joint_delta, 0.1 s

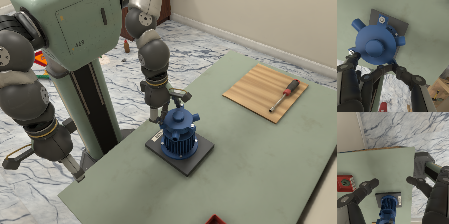R joints 145 54 -135 116 -80 27 -38, 459 -342 235, 1 0 -100, -100 0 -1, 59, tips 0 -39 137, 23 102 130, 0 37 139, -23 103 129. L joints 135 -5 -130 98 -40 38 -60, 490 -49 183, 1 0 -100, 26 -96 1, 0, tips 0 6 144, 23 -78 145, 0 -6 143, -23 -82 144. Torso joints 702. Base. Camera 869 -401 761, -48 49 -73, 75 66 -5

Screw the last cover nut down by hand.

R499499500498500501499501t500500500i500501499m500500500r500500500 L498496495503506492226500t500489495i500500500m500514495r500500500 B500500500
